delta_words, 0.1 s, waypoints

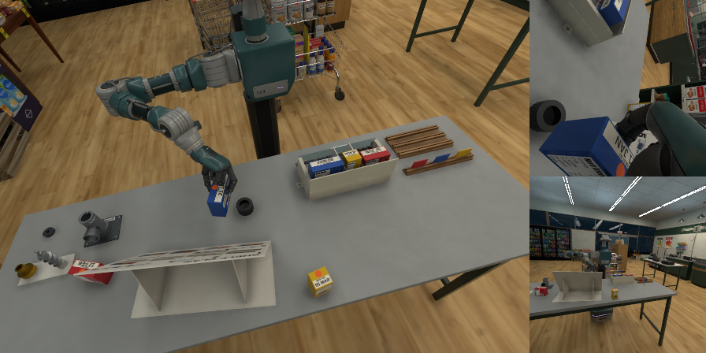R -205 609 453, -11 88 -46, 99 6 -11, 38, tips 15 20 124, 24 73 125, 7 73 125, -10 43 56, -22 42 51. Base. Camera 1603, -9 78 62, 99 11 0

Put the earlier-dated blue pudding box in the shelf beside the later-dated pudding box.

R right 34 up 15 away 17 ccw 6 close 14t501518496i499491498m500490497r500500500l501499501 B500500500
